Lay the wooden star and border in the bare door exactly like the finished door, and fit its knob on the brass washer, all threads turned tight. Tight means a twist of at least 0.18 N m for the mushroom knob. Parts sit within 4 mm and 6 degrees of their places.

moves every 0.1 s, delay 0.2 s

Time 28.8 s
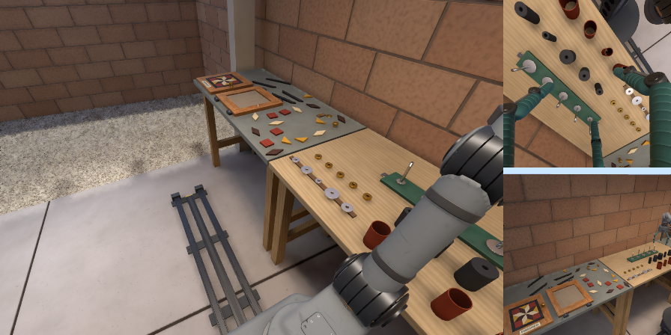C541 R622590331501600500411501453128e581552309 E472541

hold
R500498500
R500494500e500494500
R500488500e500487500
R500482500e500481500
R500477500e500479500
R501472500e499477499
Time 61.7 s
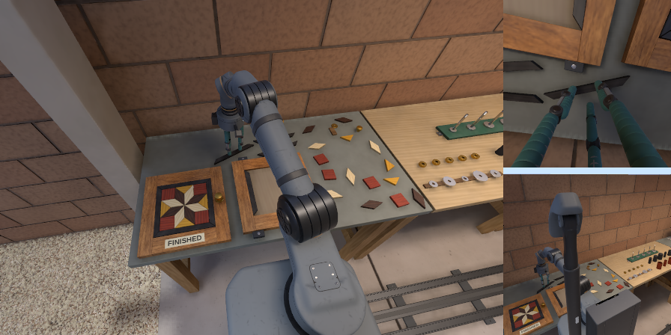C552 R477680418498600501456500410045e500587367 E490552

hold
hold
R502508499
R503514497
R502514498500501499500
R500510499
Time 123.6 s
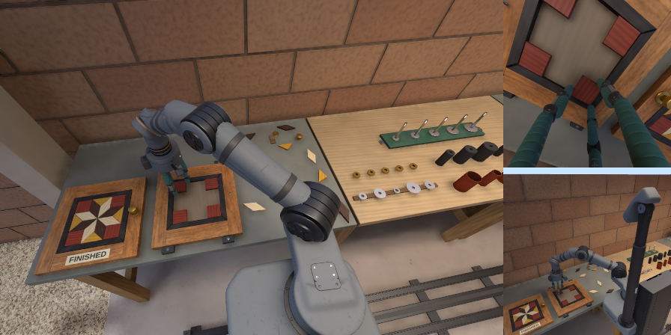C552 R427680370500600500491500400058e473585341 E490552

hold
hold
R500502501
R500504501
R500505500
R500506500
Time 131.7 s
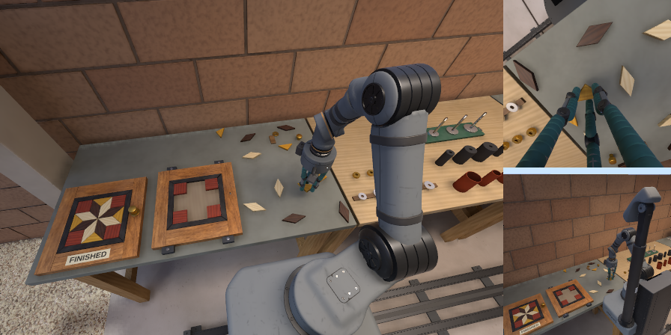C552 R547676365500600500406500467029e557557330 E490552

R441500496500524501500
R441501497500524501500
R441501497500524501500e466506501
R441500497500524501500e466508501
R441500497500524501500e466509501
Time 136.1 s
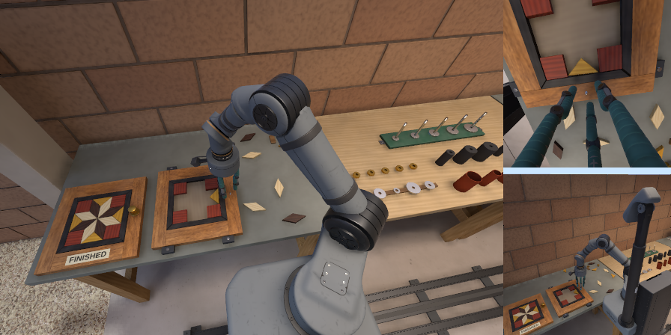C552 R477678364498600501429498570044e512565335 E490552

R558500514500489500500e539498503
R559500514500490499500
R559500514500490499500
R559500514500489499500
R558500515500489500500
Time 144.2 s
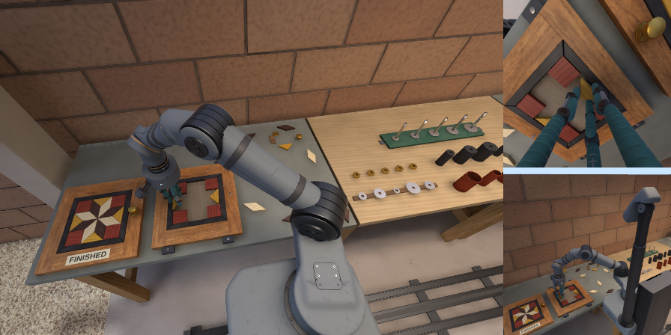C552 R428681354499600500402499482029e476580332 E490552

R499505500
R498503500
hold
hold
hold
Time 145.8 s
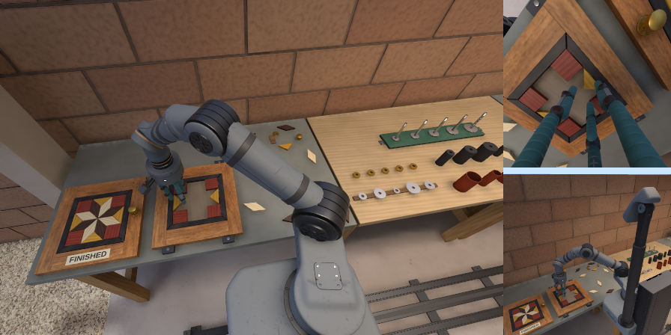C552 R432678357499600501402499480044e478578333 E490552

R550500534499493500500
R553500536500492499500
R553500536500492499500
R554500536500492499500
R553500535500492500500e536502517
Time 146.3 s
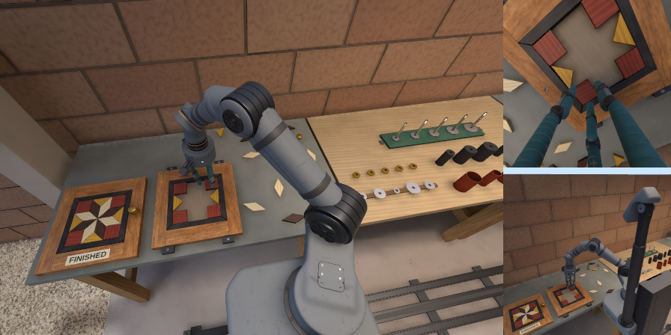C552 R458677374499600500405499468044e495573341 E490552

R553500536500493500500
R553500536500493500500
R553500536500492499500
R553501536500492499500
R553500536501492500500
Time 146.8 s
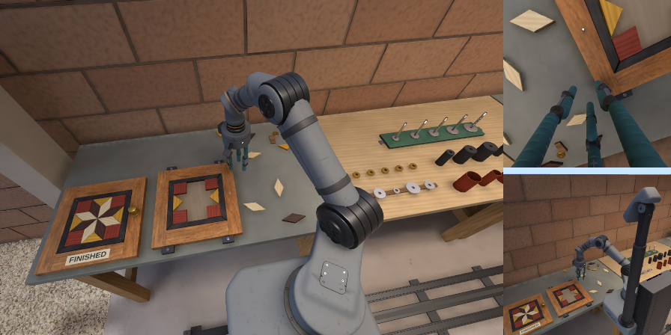C552 R487677394499600500411499455044e514574351 E490552

R553500536501492500500
R553500536500492499500
R552501536500492499500
R549501534501493500500
R545500530501494500500
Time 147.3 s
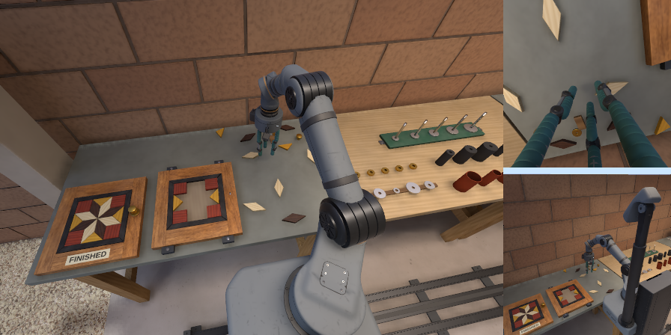C552 R516677413500600499419499442044e530578362 E490552

R536501524501494500500
R527504519501495499500
R517507513501497499500
R510507508
R505506503
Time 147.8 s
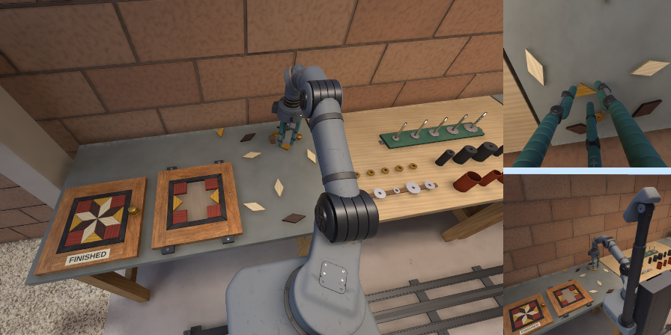C552 R536678426500600500425500434044e541587370 E490552

hold
hold
R499499500500499500500
hold
R500500500500500500500
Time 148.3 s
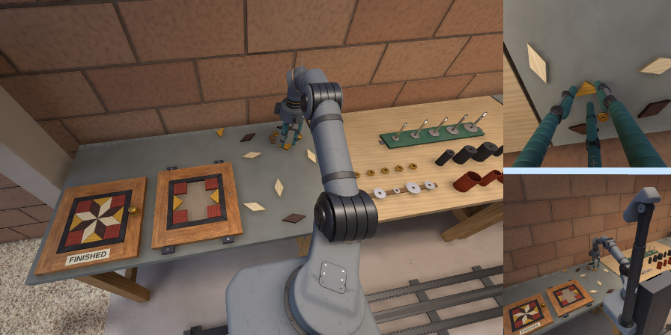C552 R538680428500600500426500433044e542590371 E490552

hold
R500500500
hold
R500505500
R501512500
R501515500
R500512501
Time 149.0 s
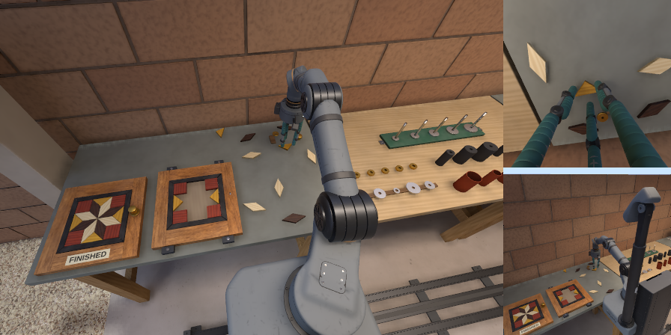C552 R538681428500600500426500433044e542590372 E490552

R500509500
R500505500
R500503500
hold
hold
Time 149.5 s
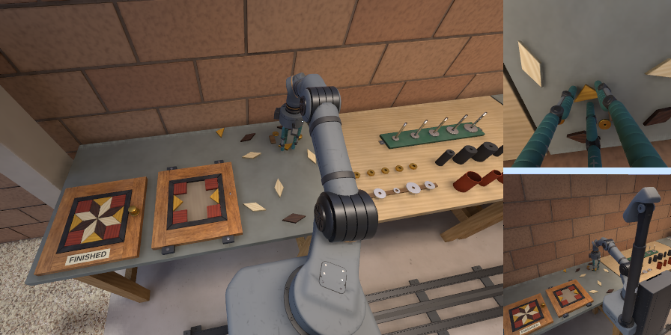C552 R539687428500600500426500433044e542593373 E490552

R500500500500500500480
hold
hold
hold
hold
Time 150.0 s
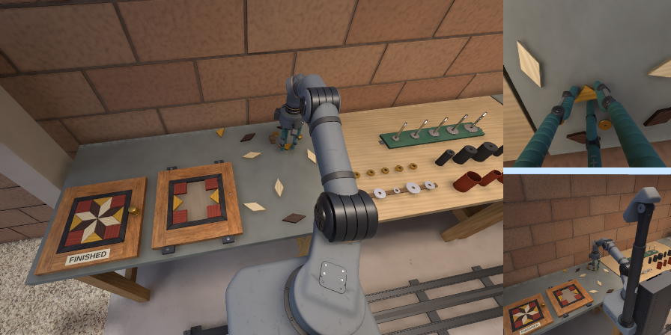C552 R538687428500600500426500433038e542594373 E490552

hold
R500500500500500500493
hold
hold
hold
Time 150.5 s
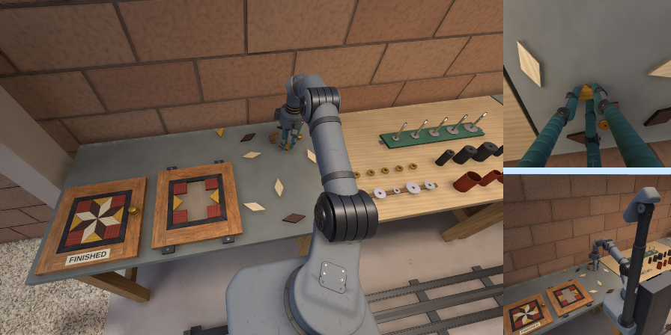C552 R538687428500600500426500433029e542594373 E490552

hold
R500494500
R499487499
R493480496
R486477492
R473481486e488481488
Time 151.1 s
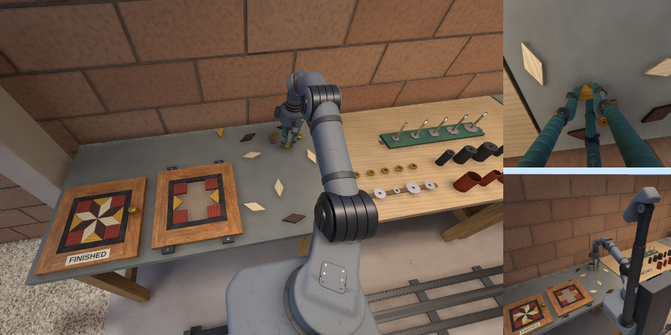C552 R538684427500600501426500433029e542592372 E490552

R462487479e482482487
R453493473499501499500e476483483
R449498470
R447500470
R446500470
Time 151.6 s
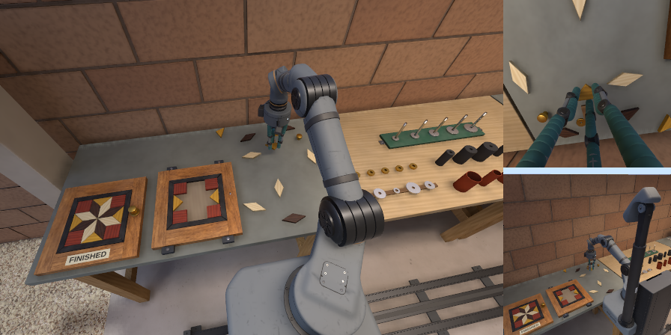C552 R519676417501600501425501433029e534582365 E490552

R446500470500501501500
R446500470
R446500469
R447500469
R447500470
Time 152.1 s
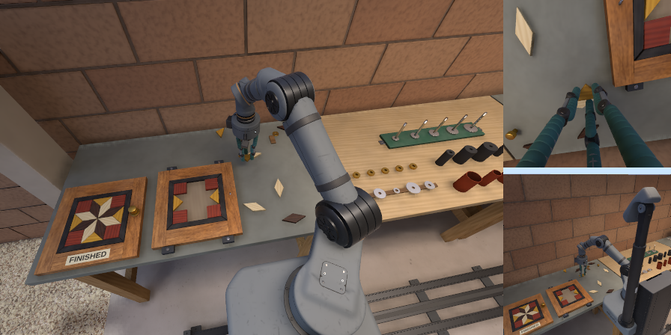C552 R490676401500600501425501434029e518576357 E490552

R447500470
R446500470499501501500
R447500471
R452501473e470507487
R459502477e475508488
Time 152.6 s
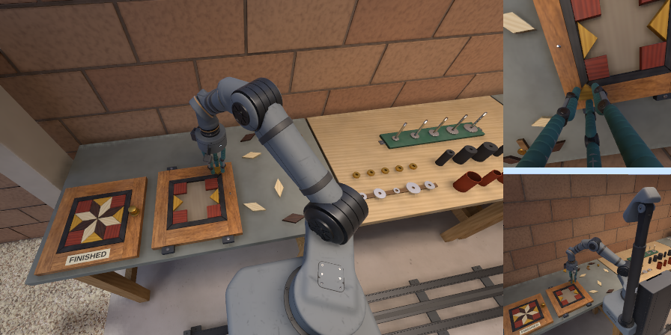C552 R461676385499600500424500435029e500576349 E490552

R469505482e479508492
R478508487e484508495
R487509493
R494508497
hold
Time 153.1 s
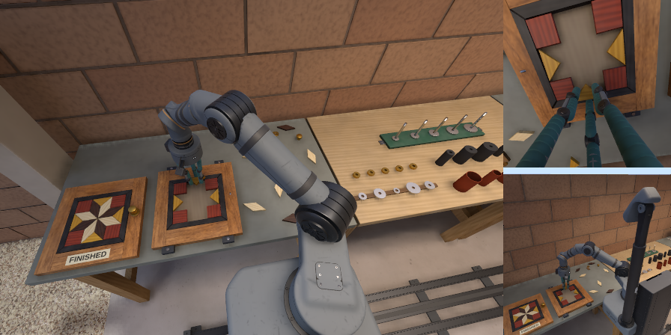C552 R443679374499600500424499435029e486580344 E490552

hold
hold
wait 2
R500502500500499500500
R501504500500497500500
R500506500
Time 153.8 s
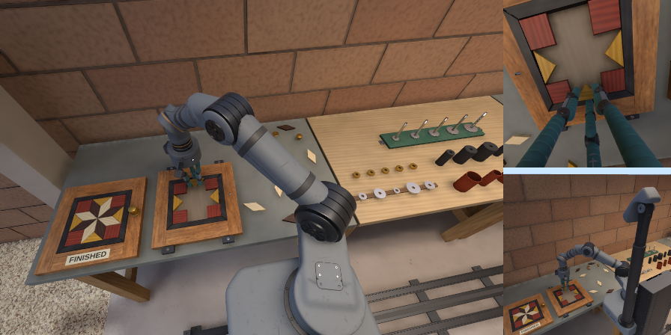C552 R442680374499600500424499435029e485581343 E490552

R500506500
R500505501
R500502502
hold
R500501501
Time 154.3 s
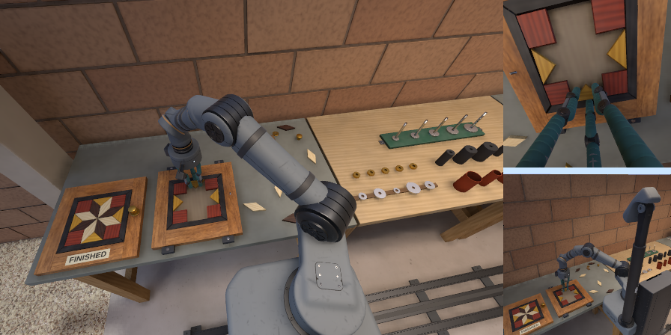C552 R442683374499600500426499433029e484582344 E490552

hold
hold
R500500500500500500510
R500500500500500500508
hold
hold
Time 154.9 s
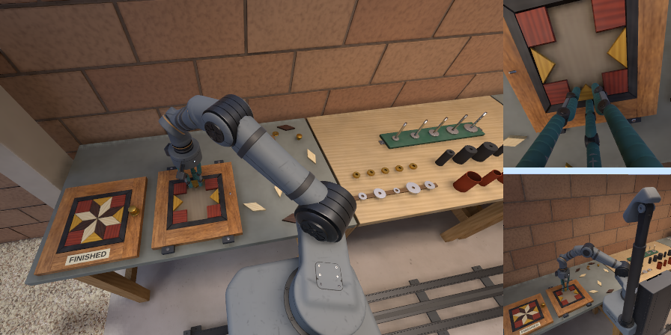C552 R442683375499600500426499433029e484583344 E490552

R500498501500500500479
R500492501
R501488507501499500500
R502487517503497502500
R504491530505496504500
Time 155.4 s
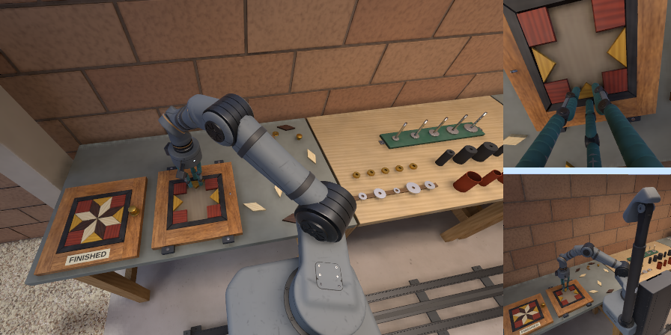C552 R442682375499600500426499433026e485582344 E490552

R507495541508495505500
R509499550509493505500
R509500555511492506500
R510500559512492507500
R510500559512492507500
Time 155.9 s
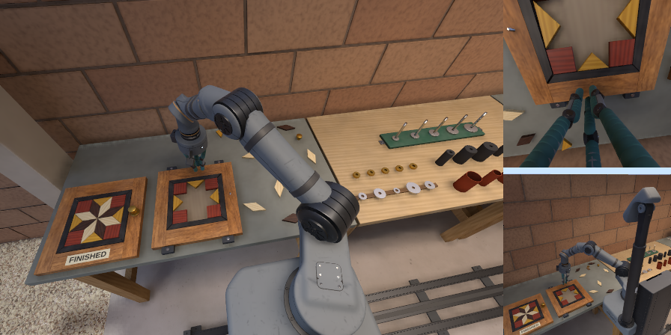C552 R445677392492599511432502427016e490581349 E490552

R510500559512492506500
R509500560513492506500e519521518
R509499560514492506500
R510499559514493506500
R509499555513493505500
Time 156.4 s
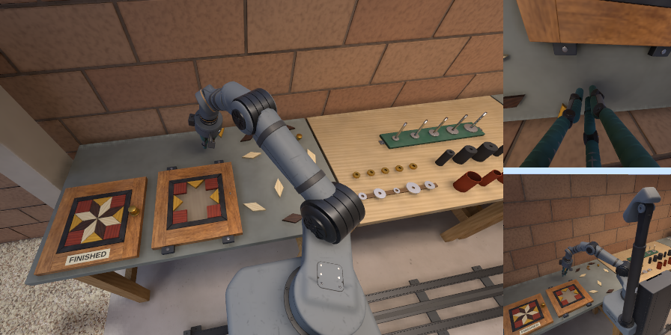C552 R451677424479593529443512419016e500589359 E490552

R507500549511494504500
R505501541510495503500
R504504531508496503500
R502505521506497502500
R501506511504499502500
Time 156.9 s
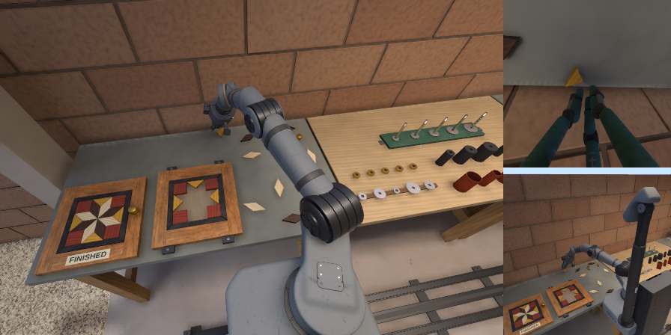C552 R456677451468584544452526416016e506602368 E490552

R499505505503500501500
R500503502
R499501500
hold
hold
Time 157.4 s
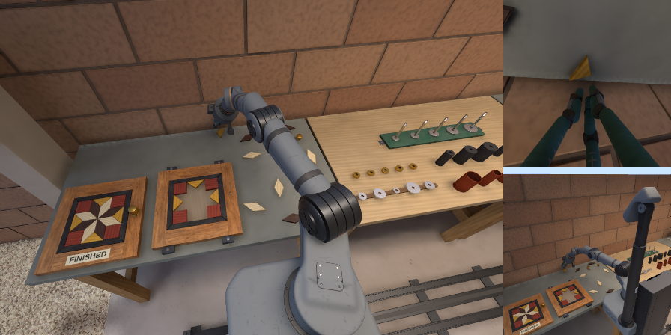C552 R456680458465580549453530417016e507608370 E490552

hold
R498506502
R497513503
R497515502
R499512501
R501509500
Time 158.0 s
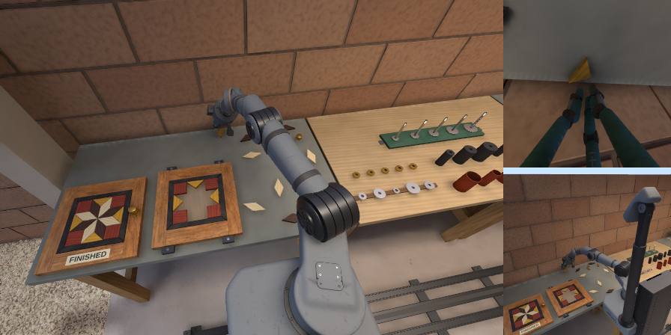C552 R456682458465580549453530417016e506610371 E490552

R501507499
R502503497500499500500
R504501494
R508500490
R510500486
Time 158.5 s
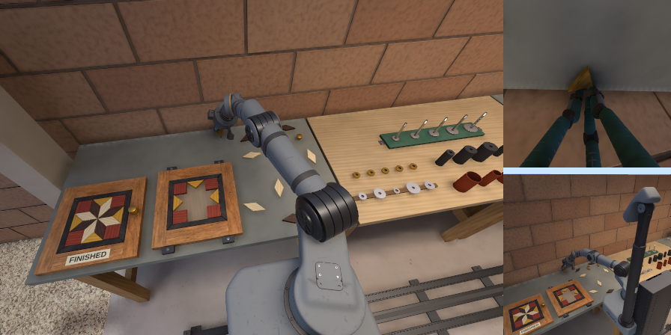C552 R455687458465580549453530417016e506613371 E490552

R514500482
R516500479
R517500478
R516501477
R516501477
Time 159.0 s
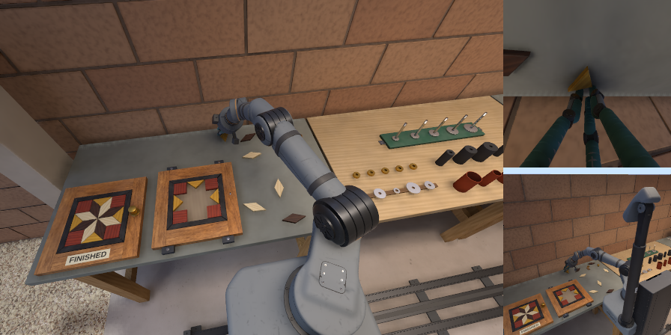C552 R462687450464579549454531417016e514606366 E490552

R517500477
R517500477
R517501477
R516500478
R516500479
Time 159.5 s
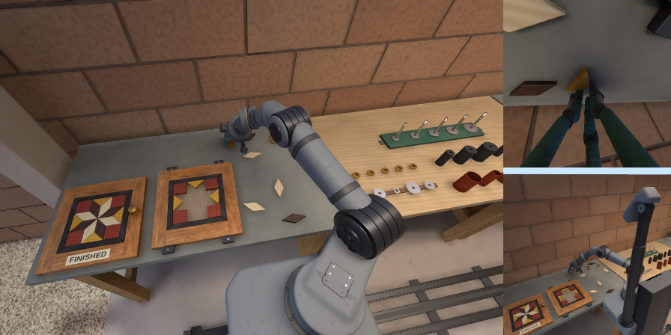C552 R471687438464579549454531417016e522599358 E490552

R513500481
R511501485
R507501490
R504501494
R502500497
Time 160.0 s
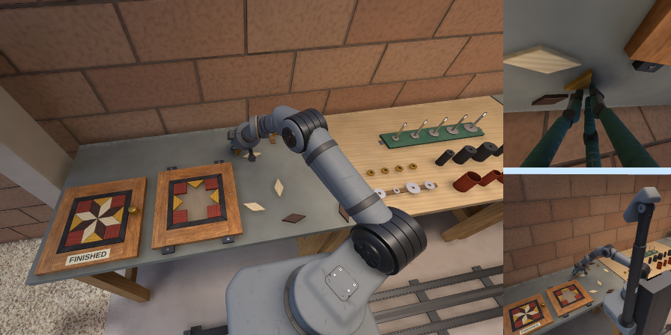C552 R478687427464579549454531417016e529595350 E490552

hold
hold
hold
hold
R500495500500500500528
R500490500499501500500
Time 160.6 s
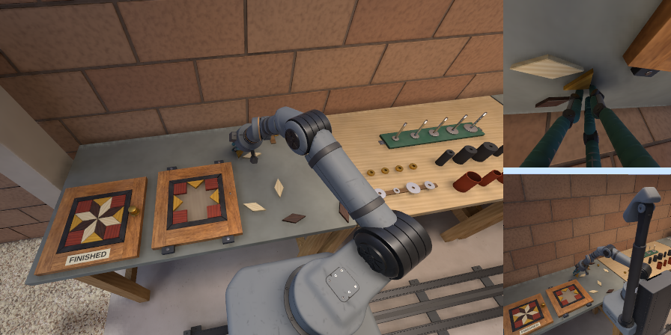C552 R480687425464580549454530417016e530595348 E490552

R500490500495502498500e494485507
R500494499491503496500e489483513
R500496498486505493500e483486518
R502496497483507491500e479491521
R503494497481508490500
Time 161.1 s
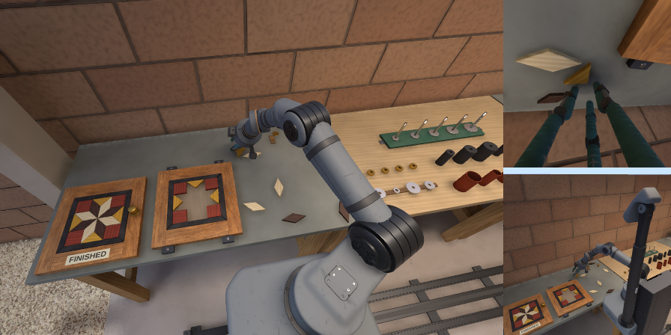C552 R480683425467584544452526416041e528589351 E490552

R504494495480509489500
R503495494482508489500
R503498492484507489500
R503500493487506491500
R502501495491505493500
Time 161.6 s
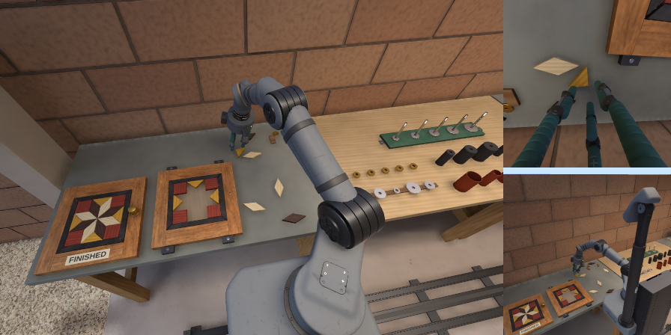C552 R481680423487598516443506418044e516588362 E490552

R502501497494503495500
R501500498497502497500
hold
hold
hold
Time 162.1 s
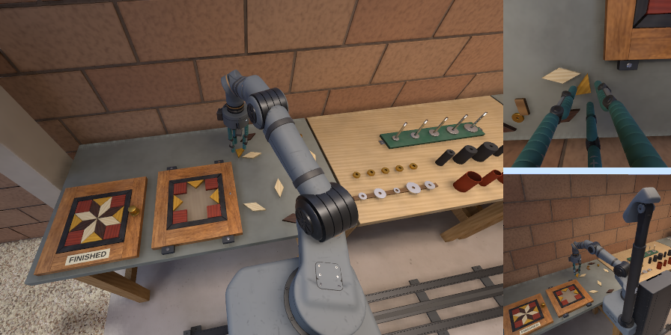C552 R483680421499600501438500422044e507593368 E490552

hold
hold
R502504500500507500494
R503508501500515500500
R504510501499520500500
R503509501500519500500
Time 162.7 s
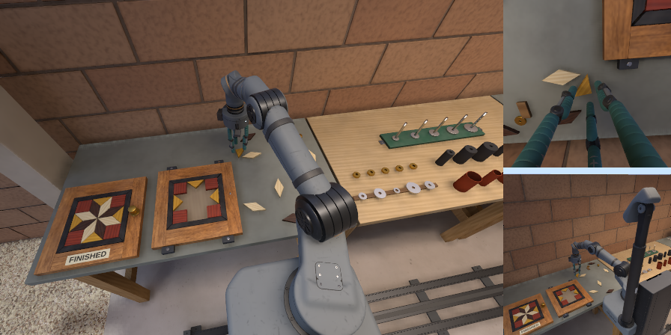C552 R483681420500600501432500427042e507593368 E490552

R502507501500512500500
R500505500
R500505500
R500506500
R500505500
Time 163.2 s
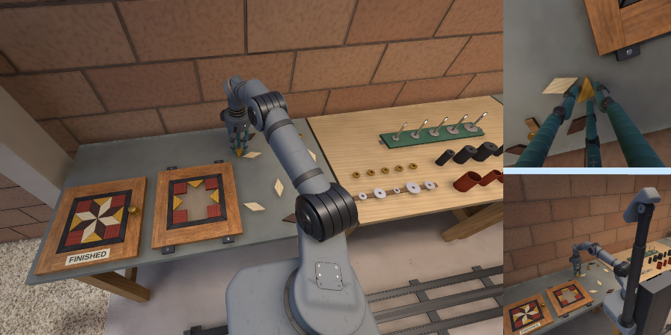C552 R484685421499600500417500444038e508596369 E490552

R500503500500500500486
hold
hold
hold
hold
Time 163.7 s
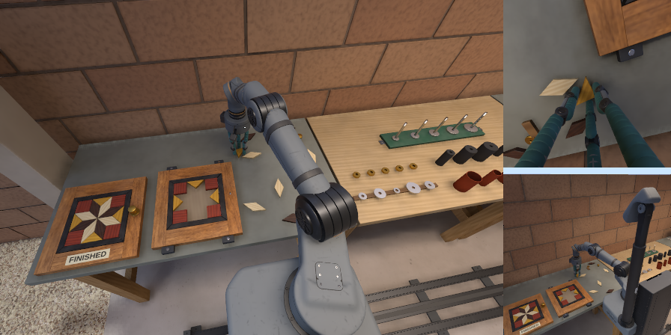C552 R484687421500600500417500444030e508597370 E490552

hold
R500500500500500500493
R500500500500500500504
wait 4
R500494500
R499487499
R497480493500503499500
R493477483500506499500
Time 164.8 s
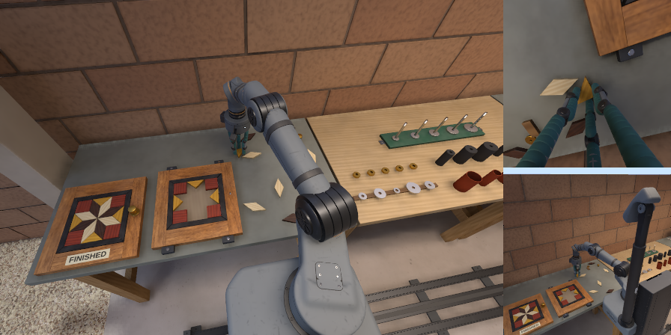C552 R484687421500600500417500444029e508597369 E490552

R487481469500510500500
R482488456499514500500
R478494447499517500500e498477469
R475498443499519500500
R475500440499520500500
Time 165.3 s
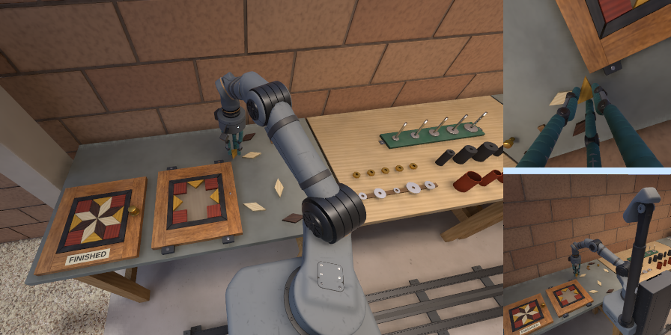C552 R479677409500600501410500456029e507584361 E490552

R474500440499520500500
R474500440499519500500
R474500440499519500500
R474500441499520501500
R475500442499520501500
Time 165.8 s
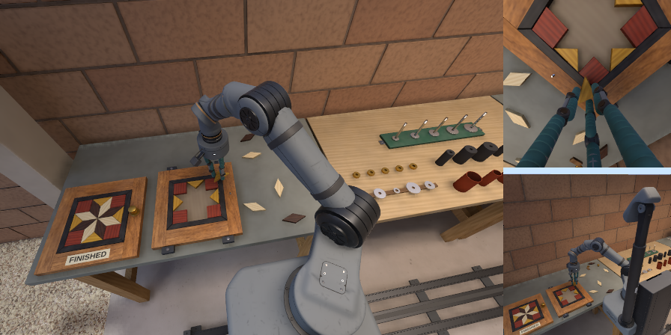C552 R465677377500600501400500490029e503574343 E490552

R477500447499518500500
R481501455499515500500
R485505465499512500500
R489508474500509500500
R494509485500506500500
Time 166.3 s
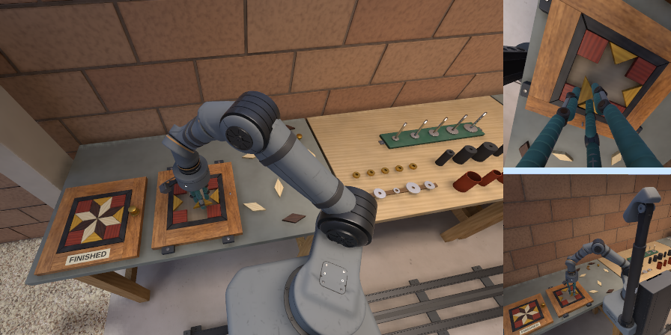C552 R452677348499600501403499524029e496570327 E490552

R497508493
R499505498499502501500e502506499
hold
R500499501500500500500
hold
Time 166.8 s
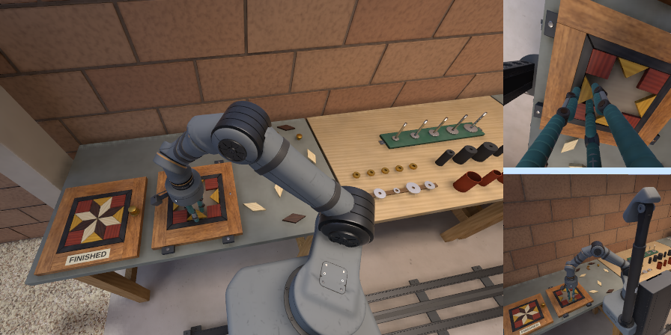C552 R449681340499600500406499534029e493572323 E490552

R500500500
hold
hold
hold
R499502500
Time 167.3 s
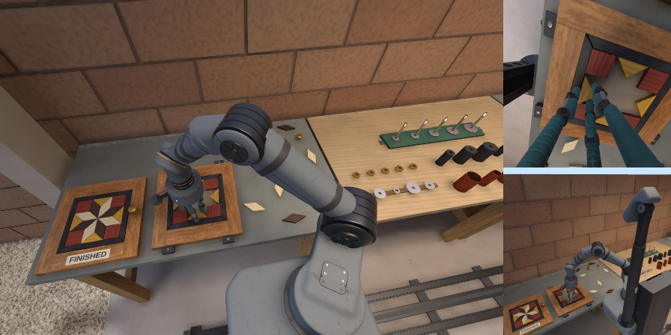C552 R449681340499600500406499534029e494573323 E490552

R499504499
R500506499
R500506499
R500505499
hold
